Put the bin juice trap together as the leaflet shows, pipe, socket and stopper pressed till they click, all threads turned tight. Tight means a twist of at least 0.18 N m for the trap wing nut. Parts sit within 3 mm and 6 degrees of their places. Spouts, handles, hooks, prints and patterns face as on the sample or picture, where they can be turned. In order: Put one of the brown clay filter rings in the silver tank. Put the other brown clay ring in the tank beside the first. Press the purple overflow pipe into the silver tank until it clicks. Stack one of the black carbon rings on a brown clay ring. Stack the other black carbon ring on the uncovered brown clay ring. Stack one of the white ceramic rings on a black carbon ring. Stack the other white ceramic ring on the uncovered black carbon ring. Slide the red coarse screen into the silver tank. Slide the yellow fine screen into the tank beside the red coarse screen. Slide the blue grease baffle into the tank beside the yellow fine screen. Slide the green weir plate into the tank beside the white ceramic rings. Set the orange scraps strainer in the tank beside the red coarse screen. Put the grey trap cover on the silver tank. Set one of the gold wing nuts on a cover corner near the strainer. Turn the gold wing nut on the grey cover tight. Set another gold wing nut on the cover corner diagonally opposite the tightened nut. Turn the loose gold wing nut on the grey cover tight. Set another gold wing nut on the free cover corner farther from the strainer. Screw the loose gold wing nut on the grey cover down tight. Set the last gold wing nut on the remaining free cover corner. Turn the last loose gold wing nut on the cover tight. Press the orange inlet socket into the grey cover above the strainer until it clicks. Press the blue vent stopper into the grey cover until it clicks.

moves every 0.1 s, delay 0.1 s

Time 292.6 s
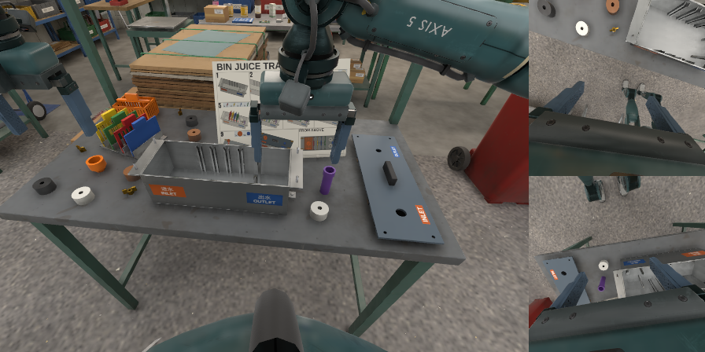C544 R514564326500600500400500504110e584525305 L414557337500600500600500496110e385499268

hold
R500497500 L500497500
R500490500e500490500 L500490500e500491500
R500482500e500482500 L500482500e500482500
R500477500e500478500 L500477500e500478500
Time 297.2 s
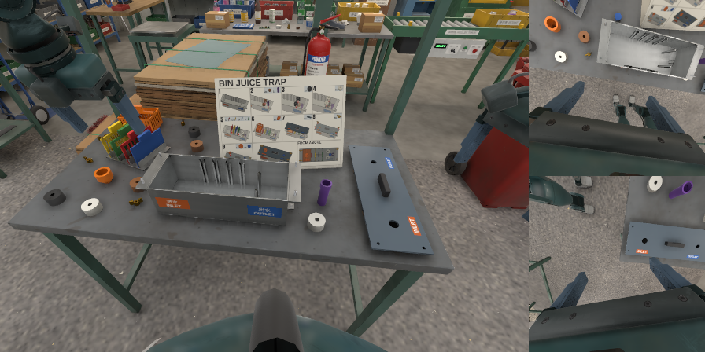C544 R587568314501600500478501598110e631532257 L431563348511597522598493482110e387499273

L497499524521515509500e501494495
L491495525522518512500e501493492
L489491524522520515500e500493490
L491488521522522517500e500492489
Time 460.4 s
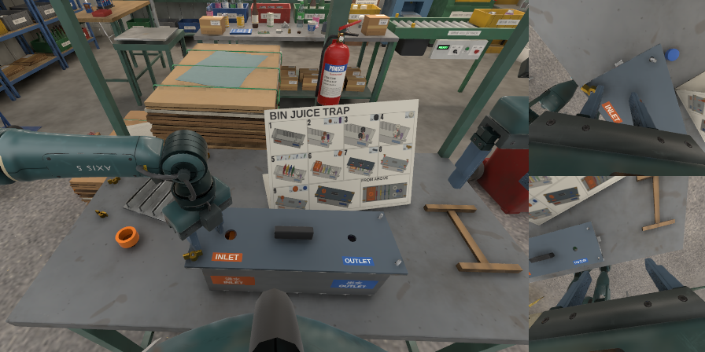C544 R586567314501600500600499496096e631534258 L474611319500600502570499571046e401545302

L503500479
L491500485499501500500
L484501490499501500500
L483501491
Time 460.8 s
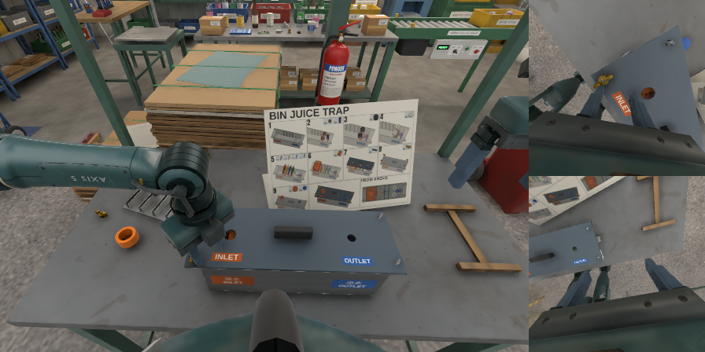C544 R586567314501600500600499496096e631534258 L475611312500600501571499570046e401545302

L485502491
L488504498
L490506506500500500462
L494504506
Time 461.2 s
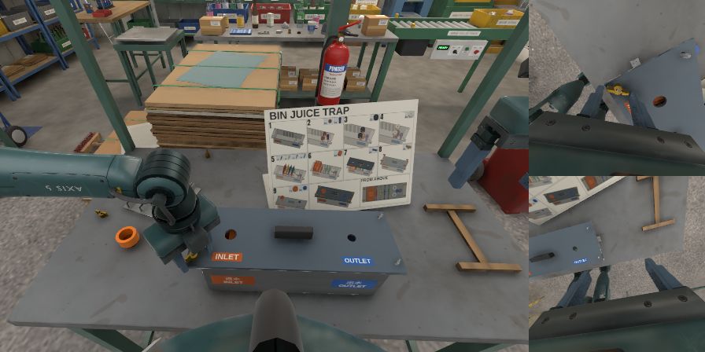C544 R586567314501600500600499496096e631534258 L469612310500600501571499570046e395545298

hold
hold
L500500501500503500500
L500500501500520500500
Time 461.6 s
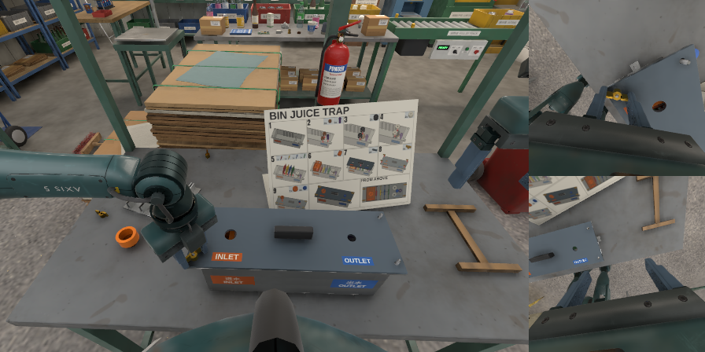C544 R586567314501600500600499496096e631534258 L468613311500600501572499570035e394546297

L500500501500538500500e502493502
L500500501500544500500
L501500501500543500500
L501500501500537500500
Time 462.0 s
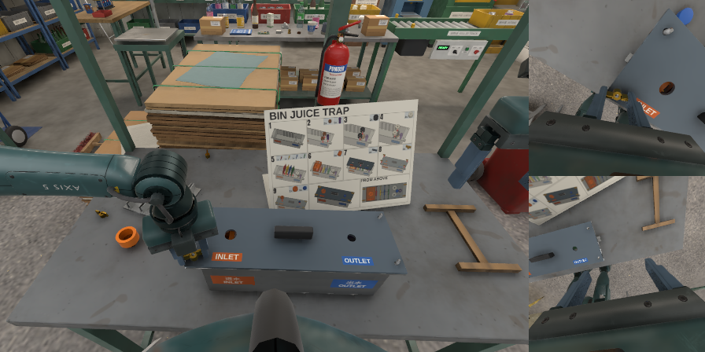C544 R586567314501600500600499496096e631534258 L468613311500600501597499525035e394544297

L501500501500530500500
L501500501500519500500
hold
L501500501500504500500
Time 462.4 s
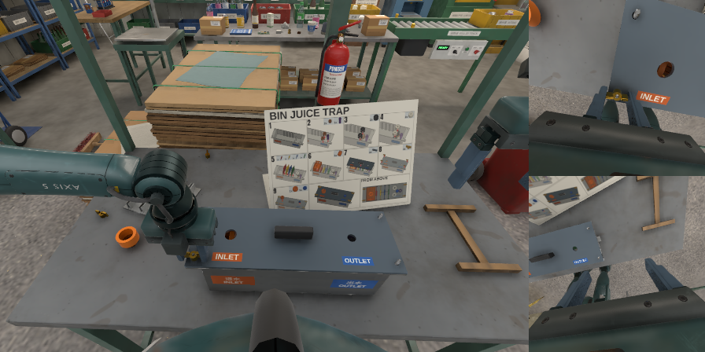C544 R586567314501600500600499496096e631534258 L468613311500600501600500492035e394543297

hold
hold
L501500500500502500513
hold
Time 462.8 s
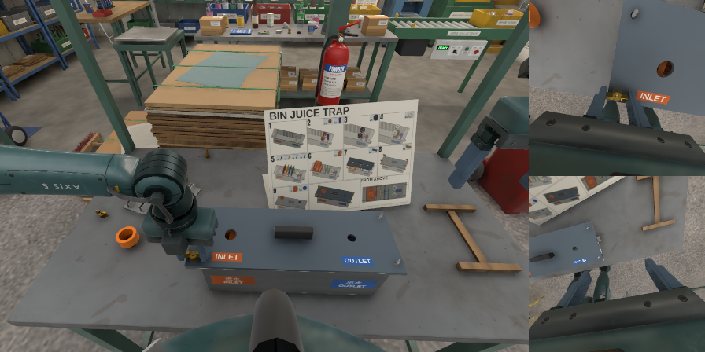C544 R586567314501600500600499496096e631534258 L468613311500600501600500490035e394543297

L501500500
hold
L500498500
L500490500
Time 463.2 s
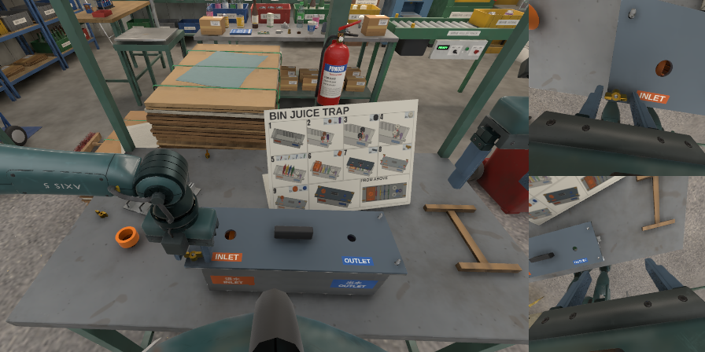C544 R586567314501600500600499496096e631534258 L468613311500600501599500489048e394543298

L500480500
L500470500
L500466500
L500471500
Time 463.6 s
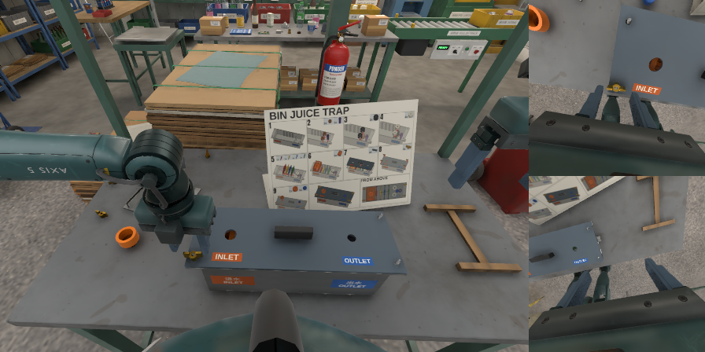C544 R586567314501600500600499496096e631534258 L468603311500600501599500489048e393540297

L500479500
L500490500
L500497500
hold
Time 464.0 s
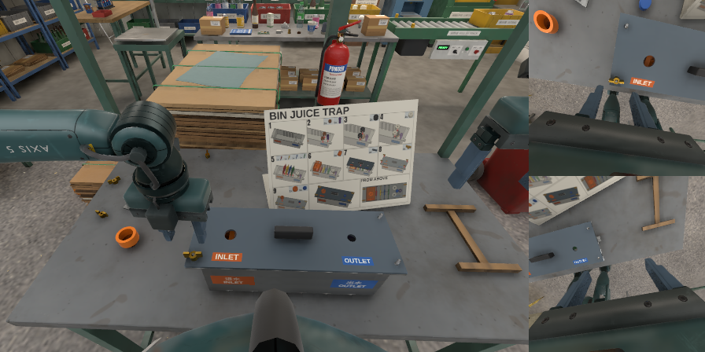C544 R586567314501600500600499496096e631534258 L468595311500600501599500489048e393536297

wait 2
B500502495
B499504487
B498506477
B498508468
